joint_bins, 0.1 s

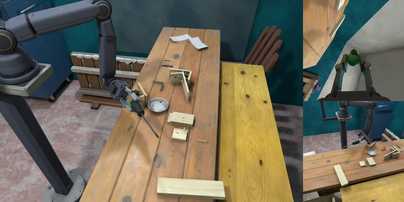R joints -41 81 1 109 -96 97 62, 502 43 126, 74 -67 9, 36 50 79, 30. Camera 732 -516 668, -21 72 -66, 97 24 -5

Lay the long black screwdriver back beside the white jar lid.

124 131 126 132 122 128 124 0
